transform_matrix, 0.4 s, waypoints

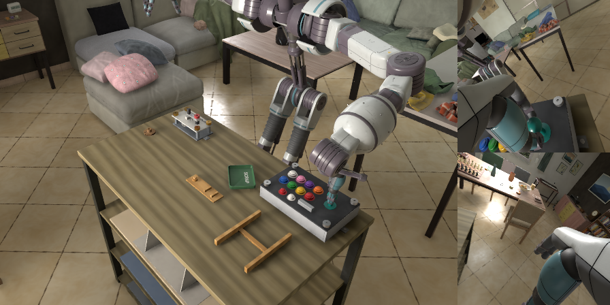R 419 -459 1312, -1 0 -100, 90 -44 -1, 119, tips 21 -14 152, 30 130 154, 6 130 155. L 526 681 1006, 0 0 -100, 91 41 0, 16, tips 21 -32 153, 23 -83 156, 9 -54 90. Base. Camera 1390 1165 1862, -52 -61 -60, -76 65 0
right matrix: 0.437 0.899 -0.006 0.419 0.899 -0.437 0.004 -0.459 0.001 -0.007 -1.000 1.312; gripper: 0.119; thumb: 0.021 -0.014 0.152; index: 0.030 0.130 0.154; middle: 0.006 0.130 0.155
left matrix: -0.412 0.911 0.001 0.526 0.911 0.411 0.004 0.681 0.003 0.003 -1.000 1.006; gripper: 0.016; thumb: 0.021 -0.032 0.153; index: 0.023 -0.083 0.156; middle: 0.009 -0.054 0.090
base: 0.000 0.000 0.000

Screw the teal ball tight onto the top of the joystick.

right matrix: 0.437 0.899 -0.006 0.419 0.899 -0.437 0.004 -0.459 0.001 -0.007 -1.000 1.313
left matrix: -0.722 0.691 0.001 0.526 0.691 0.722 0.004 0.681 0.002 0.004 -1.000 1.005; gripper: 0.019; thumb: 0.022 -0.030 0.153; index: 0.023 -0.084 0.156; middle: 0.009 -0.054 0.091
